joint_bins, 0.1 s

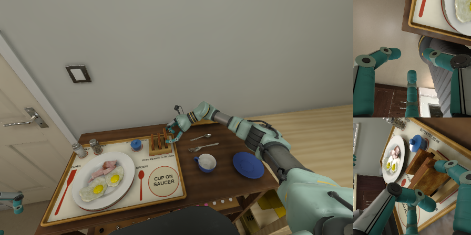R joints 62 33 -69 61 -71 71 -102, 608 -94 126, 7 88 -48, -4 -47 -88, 68, tips 0 28 103, 42 25 147, -43 24 147. L joints 75 84 -74 127 -127 111 -46, 337 413 188, 1 0 -100, 61 -79 0, 44, tips 0 30 147, 26 -15 147, -26 -15 147. Torso joints 465. Base. Head -15 40. Camera 108 -21 651, 74 -20 -65, -27 -96 0

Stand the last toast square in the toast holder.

126 126 128 125 128 128 124 96 128 128 128 128 128 128 128 128 128 128 128 128 128 128 128 128 79 128 128 128 128 128 128 128 128 128 128 128 128 128 128 128
